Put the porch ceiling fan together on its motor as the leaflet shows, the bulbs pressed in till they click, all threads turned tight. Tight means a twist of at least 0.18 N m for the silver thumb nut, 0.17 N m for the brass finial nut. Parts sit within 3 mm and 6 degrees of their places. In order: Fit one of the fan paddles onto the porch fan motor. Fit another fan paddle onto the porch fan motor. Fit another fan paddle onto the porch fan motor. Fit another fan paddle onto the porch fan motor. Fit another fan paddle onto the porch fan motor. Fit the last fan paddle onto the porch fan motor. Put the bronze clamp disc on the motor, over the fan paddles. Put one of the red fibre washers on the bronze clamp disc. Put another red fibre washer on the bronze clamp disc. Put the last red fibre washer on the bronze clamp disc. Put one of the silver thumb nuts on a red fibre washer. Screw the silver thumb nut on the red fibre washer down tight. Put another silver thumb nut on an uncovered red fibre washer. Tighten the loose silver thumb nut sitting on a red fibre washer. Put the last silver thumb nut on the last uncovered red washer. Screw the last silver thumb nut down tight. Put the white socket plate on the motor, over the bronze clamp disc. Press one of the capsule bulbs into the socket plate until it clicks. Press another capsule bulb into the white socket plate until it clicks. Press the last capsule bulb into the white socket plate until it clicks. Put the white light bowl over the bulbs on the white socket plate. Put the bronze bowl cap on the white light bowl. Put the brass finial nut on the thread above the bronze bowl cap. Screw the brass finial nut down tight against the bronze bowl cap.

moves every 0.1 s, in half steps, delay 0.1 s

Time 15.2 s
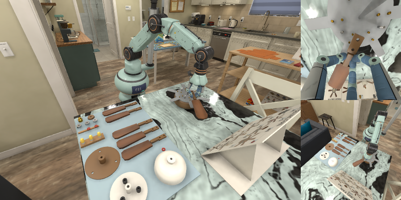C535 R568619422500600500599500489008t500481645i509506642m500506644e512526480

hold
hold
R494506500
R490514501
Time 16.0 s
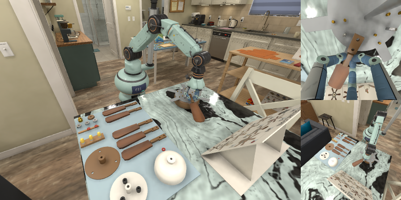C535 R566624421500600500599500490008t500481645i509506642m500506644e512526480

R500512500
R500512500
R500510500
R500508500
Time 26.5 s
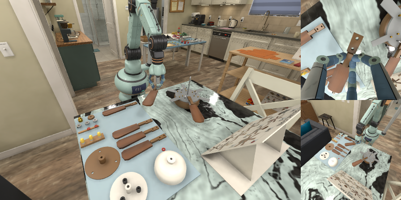C535 R512603426499600499593500462008t500480645i509505642m500506644e481500496

R615454520501442498500
R615456520500442500500
R617458522500442500500
R619462521500442498500
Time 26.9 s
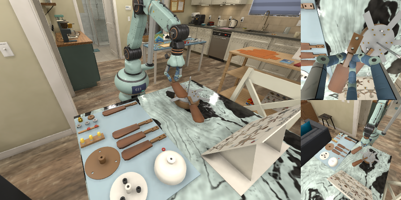C535 R538593430499600500600501506008t500480645i509505642m500506644e489502497

R619470521501440498500
R621478521501438498500
R621488521500438498500
R621506523500440498500
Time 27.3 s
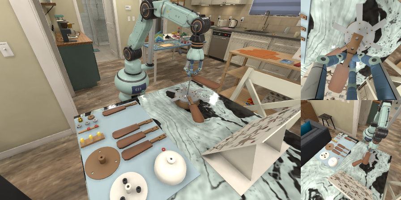C535 R564586435500600500587500550008t500480645i509505642m500506644e501508494

R613530521500444498500
R584568514500458498500
R551600507500474498500
R524610504500488498500
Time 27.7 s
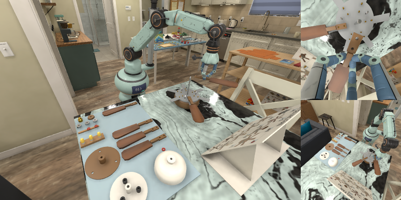C535 R586596438500600500563500578008t500480645i509505642m500506644e516520490

R509604502500496498500
R502582500
R500560498
R498530499
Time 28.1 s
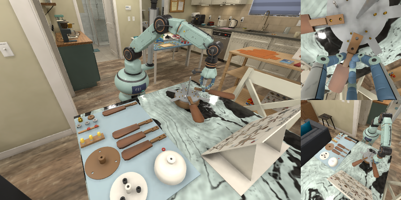C535 R588617439500600500559500580008t500480645i509505642m500506644e521527488

R498510500
hold
hold
R498506492
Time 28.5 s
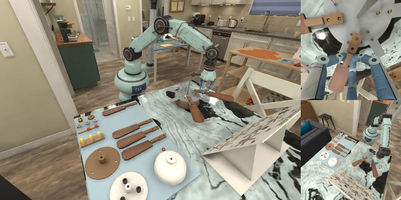C535 R588619439500600500560500580008t500480645i509505642m500506644e522528487

R495514487500502500500
R494520485500504500500
R494522485500504500500
R496520491
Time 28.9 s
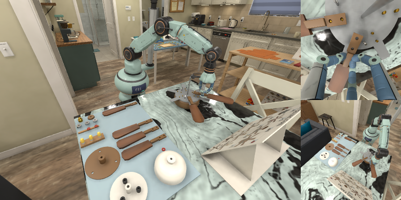C535 R587623436500600500561500579008t500480645i509505642m500506644e522530486

R499514496
R500512500
R500512502
R500512500
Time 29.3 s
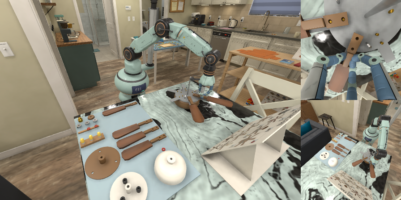C535 R586626435500600500561500579008t500480645i509505642m500506644e523532485

R500508500
R500504500
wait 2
Rt500515493i486492491m515488488
R500502500500498500500t500501500i499500500m501500500
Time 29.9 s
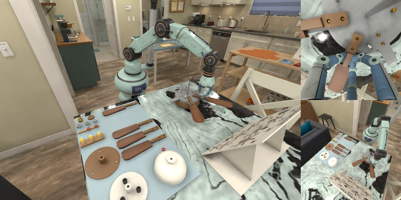C535 R586627435500600500562500579008t500480645i509505642m500506644e523532484

Rt500498500i502501500m498501500
R500500500500496500500t500496500i503502500m497501500
R500498500500494500500t500494500i505502501m489504500
Rt500493500i507504502m481507501
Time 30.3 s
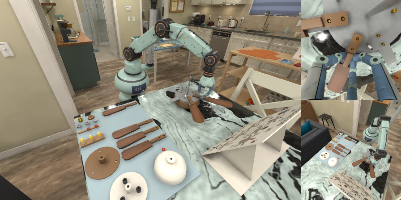C535 R586627436500600500560500580014t500477646i512507643m497508645e523532485

R499496502500496500500t500496501i507504503m481505502
R499496502500494500500t500502501i506503503m488502502
R499496502500492500500i504502502
R498496500500494500500
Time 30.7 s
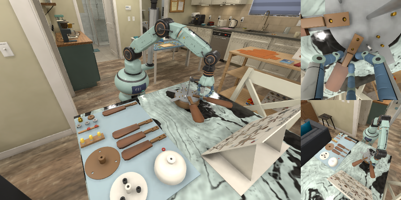C535 R586627436500600500557500582033t500472647i519511645m480513646e523531485

R498496500498496500500
R498494500i501501500
R499490502
R499486502
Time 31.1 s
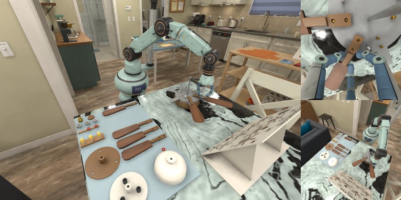C535 R586626436500600499554501584033t500475647i521512646m478513647e522530485

R500480500
R500472500
R500466500
R500466500
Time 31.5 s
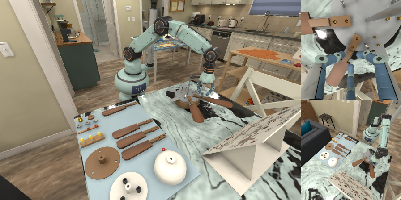C535 R586621436500600499554501584034t500475647i522513646m478513647e521529486

R500470500
R500474500
R500484500
R500494500
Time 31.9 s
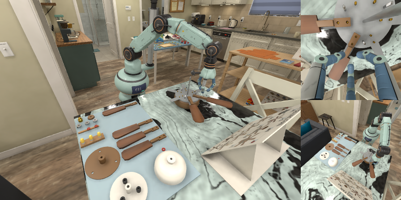C535 R586614436500600499554501584034t500475647i522513646m478513647e520526487

hold
hold
R500482500
R500458500
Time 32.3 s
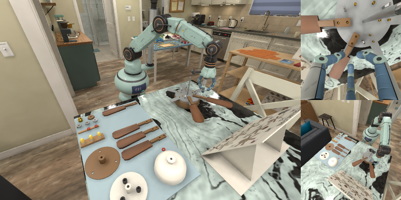C535 R586613436500600499554501584034t500475647i522513646m478513647e520526487

R494426500500502500500
R485408500502506500500
R463404499502518500500
R435416498502530500500
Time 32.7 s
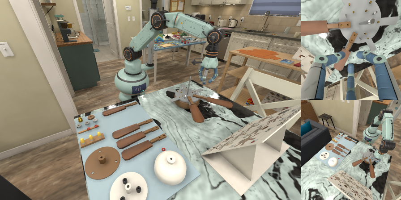C535 R583596436500600500557500582034t500475647i522513646m478513647e517522489

R406444497500546500500
R386474496500556502500
R375496497502560501500
R375510497502560501500
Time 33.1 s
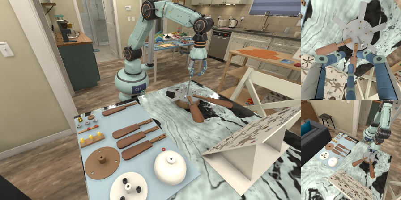C535 R562586436501600500583500556034t500475647i522513646m478513647e503509495

R379522496500560502500
R381532495500560502500
R381540495500558502500
R382544497500558502500
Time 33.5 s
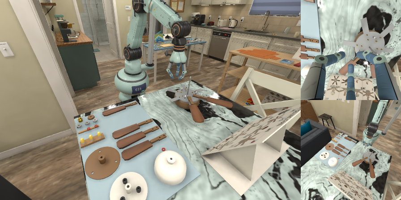C535 R535592435501600500599499514034t500475647i522513646m478513647e488500500

R384546497500558500500
R384546497500556500500
R386546496500556502500
R384546497500556502500
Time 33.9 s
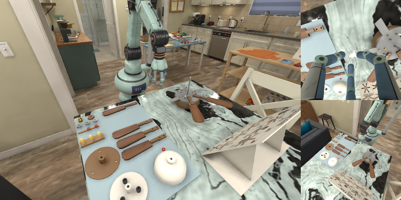C535 R509602435501600500595499470034t500475647i522513646m478513647e480497504

R384546497500556502500
R384546497500556502500
R383548495500556502500
R387548496500554502500
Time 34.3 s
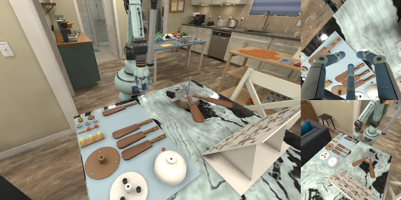C535 R484612434501600500574499433034t500475647i522513646m478513647e474496502

R400558497500550502500
R419566498499540502500
R452562498499522502500
R483552498500508502500
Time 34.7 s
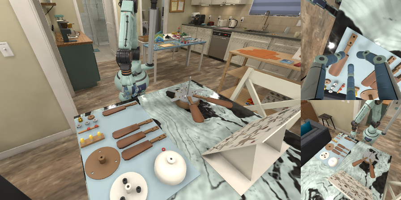C535 R464625434501600500547499412034t500475647i522513646m478513647e469499495

R500530498
R502512500
hold
R500500500
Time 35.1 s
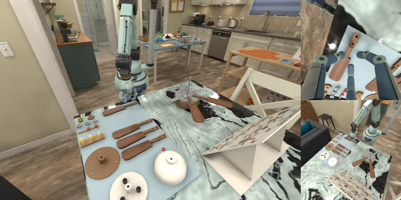C535 R463631434500600500546500411034t500475647i522513646m478513647e468502489

R500502500
R502520500
R502538500
R500544498
R500542500
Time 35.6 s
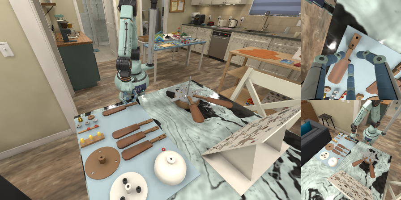C535 R463635434500600500546500411034t500475647i522513646m478513647e468504486

R500532502
R500522500
R500512500
hold
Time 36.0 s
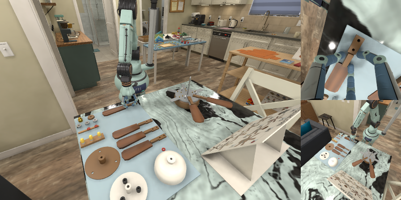C535 R463642434500600500546500411033t500475647i522513646m479512646e468507481

hold
Rt500505500i496498500m503498500
hold
Rt500505500m503498500
Rt500505500i496497500m504498500
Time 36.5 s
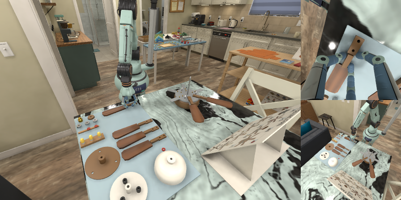C535 R463642434500600501546500411027t500479647i519511646m481511646e468507481

Rt500503500i501500500m504498500
Rt500500499i501500500m504497500
Rt500500499m504497500
Rm504497500
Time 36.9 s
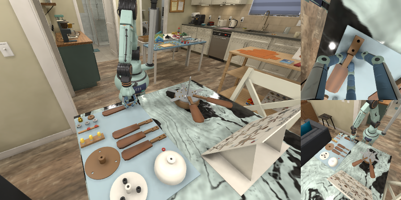C535 R463642434500600501546501411025t500479647i519511647m485510647e468507481

Rm504497500
Rm505497500
Rt500501500
Rm506497499
Rm506496499
Rm506496499
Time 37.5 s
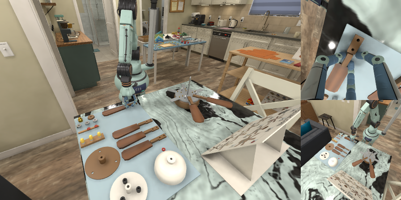C535 R463642434500600500546500411023t500477647i519511647m488507647e468507481

Rm505496499
Rm506496499
Rm506496499
Rm505496499
Rt500514494i486492493m515490489
Rt500525487i473484482m527483476
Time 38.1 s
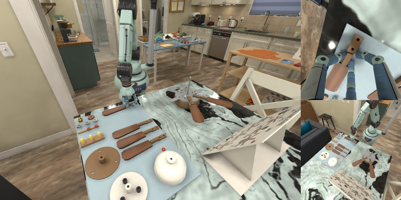C535 R463642433500600500546500411021t500477647i519511646m492506648e468507481

Rt500532481i467481473m533479465
Rt500529482i475485479m528478470
Rm527478472
Ri475485480
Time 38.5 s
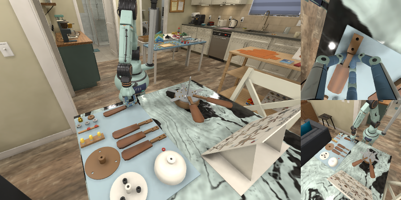C535 R463643434500600500546500411009t500481645i509506642m500507644e468507481

Rt500528483m526478471
hold
Rm526478471
R500494500
R500484500
